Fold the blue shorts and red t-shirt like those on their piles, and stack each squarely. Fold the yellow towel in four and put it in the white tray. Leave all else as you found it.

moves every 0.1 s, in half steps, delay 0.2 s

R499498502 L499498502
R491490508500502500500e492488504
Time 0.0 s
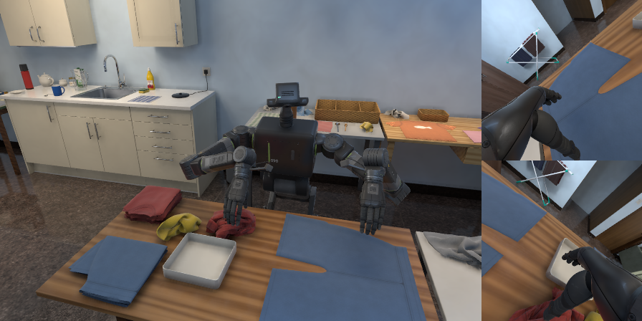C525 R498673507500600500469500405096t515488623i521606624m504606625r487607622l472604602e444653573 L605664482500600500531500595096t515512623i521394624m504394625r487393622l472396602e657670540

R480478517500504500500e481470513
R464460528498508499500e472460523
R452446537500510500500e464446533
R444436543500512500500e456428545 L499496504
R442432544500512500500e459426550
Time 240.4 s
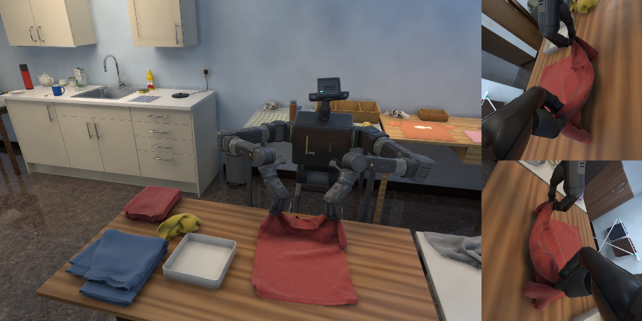C525 R534678518482598497570511429000t513539625i517551625m503548626r487547622l472549610e483634600 L587678508516598491590489541000t516453621i521441625m504442624r487446622l472444609e675643540

L501500504
L501496503500500500500
hold
hold
L501498503
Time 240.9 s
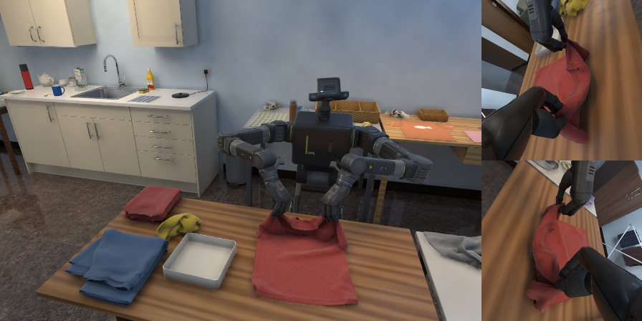C525 R534679518481598499574514434000t513539625i517551625m503548626r487547622l472549610e484634599 L587679509518598492592486537000t516453621i521441625m504442624r487446622l472444609e675643539

hold
R499498502
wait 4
R507504504 L496504505499500502500
R513512506499500497500 L491512510501500503500
R522520509500500494500 L484520516503500505500
R526524510501502492500e500512500 L479526519504500508500e498514499
R529528513501502492500e497512503 L480528523503498509500
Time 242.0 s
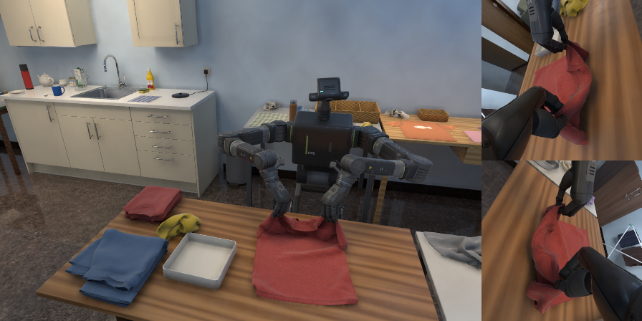C525 R535681519482598499574513434000t513539625i517551625m503548626r487547622l472549610e484636599 L585681510517598493592487537000t516453621i521441625m504442623r487446622l472444609e674645539

R526530517499502491500 L484530524501498509500
R519532521497502491500 L493532529499496508500
R511532525494502492500 L499532529497494510500
R507532530494502492500 L505532531497492510500
R505530529494502494500 L507532530497492510500
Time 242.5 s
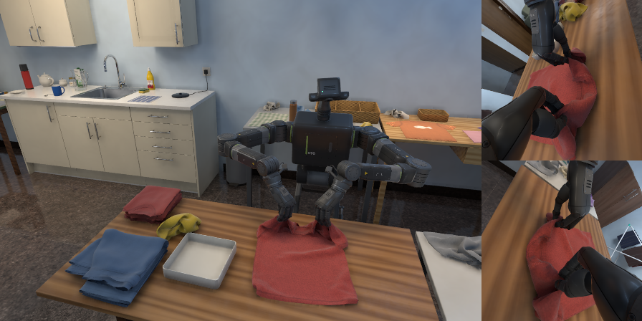C525 R541689522489599498573507432000t513539625i517551625m503548626r487547622l472549610e482640602 L581689516510599494592493539000t516453621i521441625m504442623r487446622l472444609e676650540

R505526525495504494500 L507526525498494508500
R503520518497502497500 L505518518498496506500
R501510511499502497500 L503510511
hold
hold
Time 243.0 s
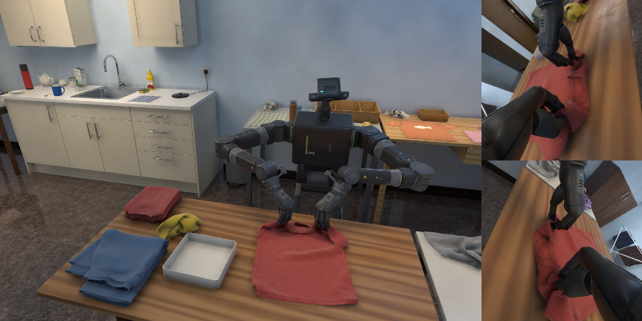C525 R543696528494600494572500431000t513539625i517551625m503548626r487547622l472549610e479644607 L582696522504600493590500543000t516453621i521441625m504442623r487446622l472444609e681654542

R502498501
hold
hold
R501498503
hold
L502500501
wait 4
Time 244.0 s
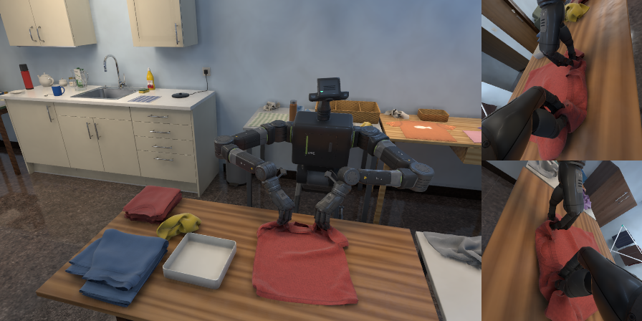C525 R543696528494600494572500430000t513539625i517551625m503548626r487547622l472549610e478644607 L582696522504600493590500543000t516453621i521441625m504442623r487446622l472444609e681655542

R498498508497504497500 L506498506499494504500
R493500515496508492500 L511500512498488508500
R488502524493516487500 L519502521498482514500
R487502529492520485500 L523502526496476518500
R483504533493524483500 L528502530496474518500
R483504533493524483500 L528502530496474518500
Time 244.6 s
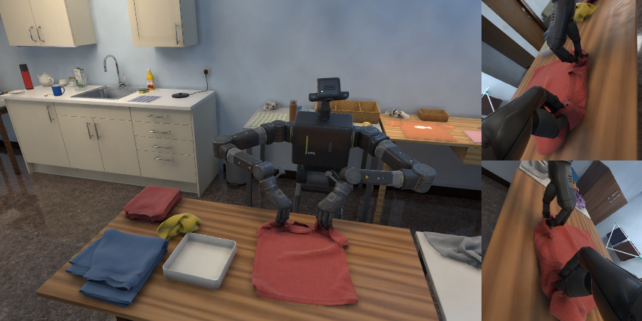C525 R541697532501600490564492424000t513539625i517551625m503548626r487547622l472549610e475646614 L585697525497600491584508554000t516453621i521441625m504442624r487446622l472444609e686658545

R483506534490524484500 L526504529495474517500
R485506535487526488500 L526506531493472515500
R484506537487528489500 L525506533490472512500
R486506538485528493500 L525508533488472511500e512526516
R485508539485528493500 L525508533488472511500
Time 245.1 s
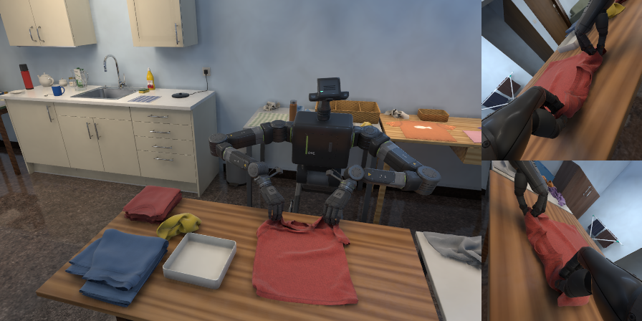C525 R537699540510597480544478413000t513539625i517551625m503548626r487547622l472549610e470650629 L592698532486598483567522571000t516453621i521442625m504442624r487446622l472444609e694665551

R486506538487528494500 L525508533488472511500
R488506532489522494500 L521506528489476507500
R493502523490516497500 L515504519492484504500
R496500511494510498500 L507500511495490503500
R501498504 L505500506
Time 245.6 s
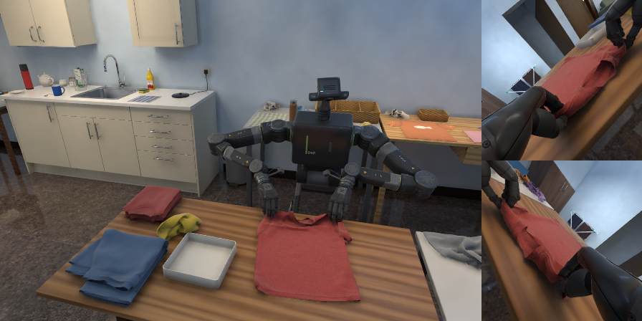C525 R533700547509594468524466409000t513539625i517551625m503548626r487547622l472549610e468654641 L597700538483594471549534581000t516453621i521442625m504442624r487446622l472444609e694672554

L501498503500500500500
L502498501
hold
hold
hold
